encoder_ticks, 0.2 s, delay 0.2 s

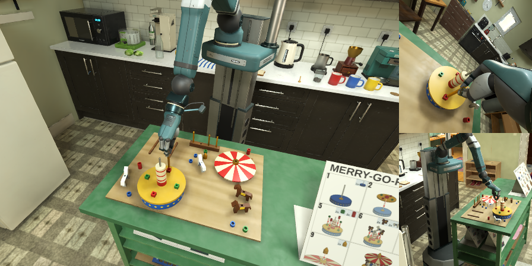R joints -11 54 106 -21 -4, 629 125 1048, 9 -3 -100, 97 25 8, 0, tips 15 39 124, 16 55 125, 6 44 63. Torso joints 913. Base. Camera 1016 508 1543, -67 -44 -60, -58 81 5
1922,2658,3256,1805,2001,0,15,39,124,16,55,125,6,44,63,913,0,0,2048

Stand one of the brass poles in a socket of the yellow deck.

1923,2671,3249,1798,2001,0,16,49,121,18,46,121,6,44,63,913,0,0,2048
